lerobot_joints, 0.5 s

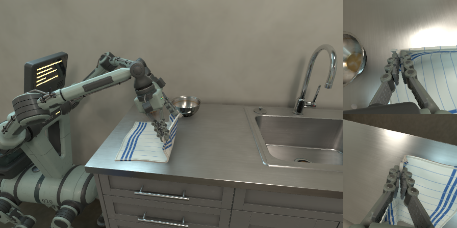R joints 128 20 -118 46 -62 89 -68, 729 -206 1014, 31 0 -95, -95 0 -31, 2. L joints 130 8 -114 64 103 -71 55, 732 8 1008, 61 2 -79, 3 -100 0, 4. Torso joints 188. Camera 862 -822 1406, -15 89 -44, 99 16 -2
{"right_j1.pos": 128.0, "right_j2.pos": 19.6, "right_j3.pos": -117.8, "right_j4.pos": 46.4, "right_j5.pos": -62.3, "right_j6.pos": 88.9, "right_j7.pos": -68.1, "right_grip.pos": 2, "left_j1.pos": 130.3, "left_j2.pos": 8.4, "left_j3.pos": -114.4, "left_j4.pos": 64.5, "left_j5.pos": 102.8, "left_j6.pos": -70.7, "left_j7.pos": 54.8, "left_grip.pos": 3, "t1.pos": 187.8}

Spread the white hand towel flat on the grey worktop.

{"right_j1.pos": 117.4, "right_j2.pos": 11.9, "right_j3.pos": -117.4, "right_j4.pos": 28.5, "right_j5.pos": -62.6, "right_j6.pos": 88.6, "right_j7.pos": -76.4, "right_grip.pos": 1, "left_j1.pos": 123.1, "left_j2.pos": 6.5, "left_j3.pos": -116.3, "left_j4.pos": 59.2, "left_j5.pos": 100.1, "left_j6.pos": -64.7, "left_j7.pos": 51.9, "left_grip.pos": 0, "t1.pos": 188.3}
